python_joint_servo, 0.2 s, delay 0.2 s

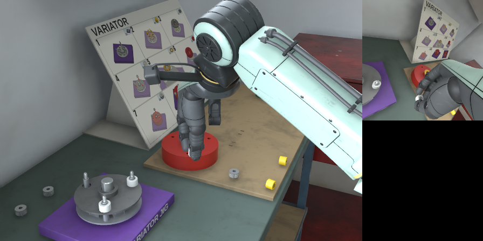R joints 6 1 118 -26 -92 40, 528 -124 919, 0 1 -100, 59 -81 0, 9, tips 20 43 149, 31 72 150, 8 71 150, -13 51 67. Torso joints 706. Camera 238 451 1278, 44 -79 -43, -88 -48 0
arm.servo_j([0.106, 0.018, 2.065, -0.454, -1.609, 0.705])
arm.gripper.move(0.009)
arm.move_thumb(0.020, 0.043, 0.149)
arm.move_index(0.031, 0.072, 0.150)
arm.move_middle(0.008, 0.071, 0.150)
arm.move_ring(-0.013, 0.051, 0.067)
torso.move(0.706)

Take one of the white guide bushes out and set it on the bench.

arm.servo_j([0.208, -0.102, 1.978, -0.346, -1.330, 0.572])
arm.gripper.move(0.000)
arm.move_thumb(0.021, 0.054, 0.145)
arm.move_index(0.030, 0.067, 0.148)
arm.move_middle(0.008, 0.065, 0.148)
